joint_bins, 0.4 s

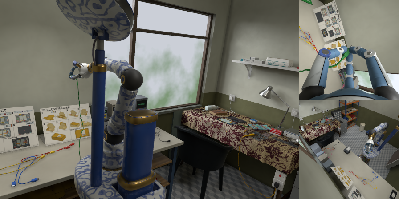R joints 1 -29 -5 120 51 39 0, 457 77 568, 81 43 -39, 58 -68 45, 6, tips 0 -14 146, 8 4 145, -9 6 145. Torso joints 528. Base. Camera -875 546 818, 75 -61 -26, -61 -79 9

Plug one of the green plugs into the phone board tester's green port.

179 127 171 105 91 111 199 0 128 128 129 129 128 128 128 128 128 128 128 128 128
